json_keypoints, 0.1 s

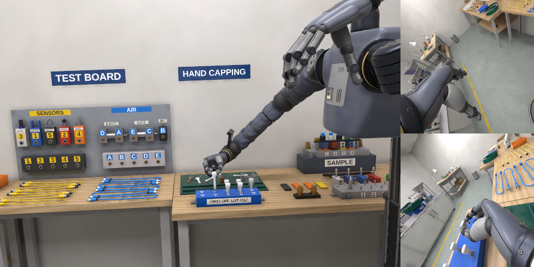R 446 -409 108, -1 94 -34, 100 1 0, 6, tips 15 32 124, 16 61 126, 7 45 66, -10 41 59, -21 40 53. L 291 365 485, 0 0 -100, -100 0 0, 96, tips 15 12 123, 21 -106 124, 4 -106 125, -13 -107 122, -28 -104 102. Base. Camera 519 995 505, -2 -99 -17, -100 2 -4
{"right": {"points": [447.6, -522.0, 148.9, 433.2, -409.4, 107.8, 459.0, -409.1, 107.8], "thumb": [15.4, 32.1, 124.2], "index": [15.6, 61.2, 126.0], "middle": [6.8, 44.6, 66.2], "ring": [-10.3, 41.4, 58.9], "little": [-21.4, 40.5, 53.5]}, "left": {"points": [291.4, 365.3, 605.1, 233.4, 365.3, 485.1, 349.4, 365.4, 485.2], "thumb": [15.0, 12.0, 123.1], "index": [21.1, -105.7, 124.2], "middle": [4.0, -106.2, 125.3], "ring": [-12.6, -106.9, 121.5], "little": [-28.2, -104.4, 102.2]}, "base": [0.0, 0.0, 0.000]}

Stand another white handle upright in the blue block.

{"right": {"points": [448.6, -522.5, 143.8, 436.7, -410.4, 101.6, 456.7, -409.8, 102.2], "thumb": [15.9, 39.0, 122.4], "index": [16.4, 54.5, 123.8], "middle": [6.8, 44.7, 65.8], "ring": [-10.1, 41.2, 58.7], "little": [-20.6, 39.7, 53.3]}}
